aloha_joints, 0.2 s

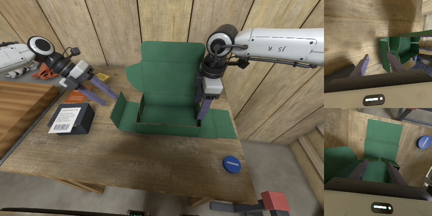R joints 101 28 -105 90 -81 80 -29, 496 -122 84, 2 0 -100, -100 1 -2, 75. L joints 86 56 -94 76 124 -73 11, 524 259 77, 0 -58 -82, -1 -82 58, 69. Torso joints 318. Base. Camera 145 6 483, 65 4 -76, 6 -100 0
[1.505, 0.981, -1.644, 1.322, 2.171, -1.268, 0.196, 0.54, 1.757, 0.489, -1.830, 1.575, -1.418, 1.394, -0.510, 0.59, 0.318, 0.000, 0.000, 0.000]

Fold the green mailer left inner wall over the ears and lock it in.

[1.519, 0.962, -1.665, 1.464, 2.134, -1.181, 0.334, 0.54, 1.737, 0.487, -1.841, 1.569, -1.419, 1.384, -0.517, 0.59, 0.315, 0.000, 0.000, 0.000]
